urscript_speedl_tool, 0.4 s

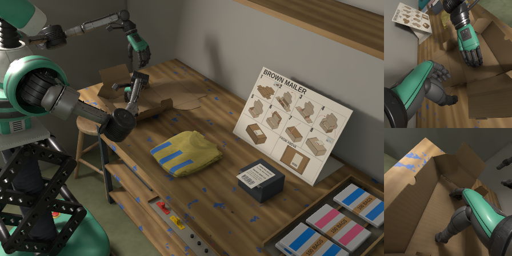R -273 1049 1656, 1 100 0, -44 0 90, 96, tips 15 -16 120, 21 111 121, 3 117 119, -13 114 117, -28 111 97. L -260 915 1831, -8 99 7, -72 -11 69, 50, tips 15 -8 124, 21 -73 126, 4 -72 125, -12 -73 122, -27 -75 109. Base. Camera 1060, 0 58 82, 100 0 0

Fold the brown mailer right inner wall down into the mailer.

speedl(in_tool([0.000, 0.000, 0.000, 0.00, 0.00, 0.00]), a=5) # right
rq_move(0) # right
set_thumb([0.000, 0.016, 0.007]) # right
set_index([-0.001, -0.005, 0.002]) # right
set_middle([0.002, -0.006, 0.002]) # right
set_ring([0.000, 0.000, 0.000]) # right
set_little([0.000, 0.000, 0.000]) # right
speedl(in_tool([-0.010, -0.018, 0.039, -0.06, -0.01, -0.05]), a=5) # left
rq_move(167) # left
set_thumb([0.000, -0.025, -0.002]) # left
set_index([0.000, 0.016, -0.003]) # left
set_middle([0.000, 0.005, -0.003]) # left
set_ring([0.000, 0.000, 0.000]) # left
set_little([0.000, 0.006, 0.000]) # left
set_base([0.000, 0.000, 0.000])
